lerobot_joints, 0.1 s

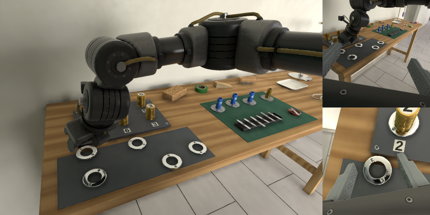R joints 83 38 -91 88 -72 -38 -22, 675 -339 43, 53 -22 -82, -39 -92 0, 67. L joints 62 36 -48 89 -54 43 -133, 547 80 241, -17 -98 -7, -98 18 -11, 110. Torso joints 667. Camera 369 -23 394, 26 -82 -51, -94 -34 6
{"right_j1.pos": 83.2, "right_j2.pos": 37.8, "right_j3.pos": -90.7, "right_j4.pos": 87.5, "right_j5.pos": -72.0, "right_j6.pos": -38.4, "right_j7.pos": -22.5, "right_grip.pos": 61, "left_j1.pos": 61.8, "left_j2.pos": 36.0, "left_j3.pos": -48.2, "left_j4.pos": 88.9, "left_j5.pos": -53.6, "left_j6.pos": 42.8, "left_j7.pos": -133.3, "left_grip.pos": 100, "t1.pos": 667.4}

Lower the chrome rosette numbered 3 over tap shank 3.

{"right_j1.pos": 82.1, "right_j2.pos": 37.0, "right_j3.pos": -91.1, "right_j4.pos": 86.8, "right_j5.pos": -70.7, "right_j6.pos": -39.1, "right_j7.pos": -22.7, "right_grip.pos": 61, "left_j1.pos": 61.8, "left_j2.pos": 36.0, "left_j3.pos": -48.2, "left_j4.pos": 88.9, "left_j5.pos": -53.6, "left_j6.pos": 42.8, "left_j7.pos": -133.4, "left_grip.pos": 100, "t1.pos": 667.5}
